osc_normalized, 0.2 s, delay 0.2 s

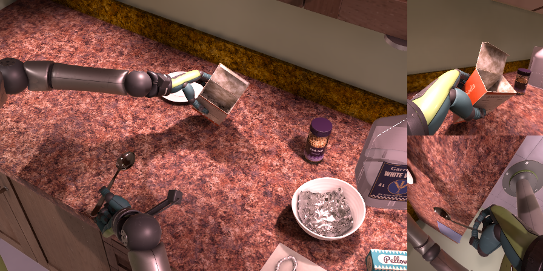R 361 39 179, -15 99 2, 11 4 -99, 0, tips 18 38 106, 20 52 108, 6 45 62, -10 43 56, -22 42 51. L 773 205 138, 50 -54 -68, -86 -34 -38, 51, tips 14 -7 124, 20 -73 125, 4 -73 125, -13 -73 121, -27 -76 109. Camera 199 -604 1023, 39 57 -72, 84 -55 1

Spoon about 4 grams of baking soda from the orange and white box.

[0.000, 0.000, 0.000, 0.000, 0.000, 0.000, 1.00, 0.000, 0.000, 0.000, 0.000, 0.000, 0.000, 0.000, 0.000, 0.000, 0.000, 0.000, 0.000, 0.000, 0.000, 0.000, -0.036, 0.001, 0.020, 0.140, -0.003, -0.121, 0.25, 0.000, 0.000, 0.000, 0.000, 0.000, 0.000, 0.000, 0.000, 0.000, 0.000, 0.000, 0.000, 0.000, 0.008, 0.000]
